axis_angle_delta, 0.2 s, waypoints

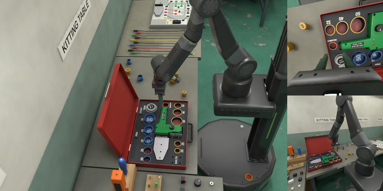R 445 95 91, 0 0 -100, 8 100 0, 48. Base. Camera 313 1118 1191, 15 -68 -72, -99 -12 -9

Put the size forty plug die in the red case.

position: -1.1 -5.5 0.0; rotation: 0.00 0.01 1.00 6.0
base: 0.0 0.0 0.0
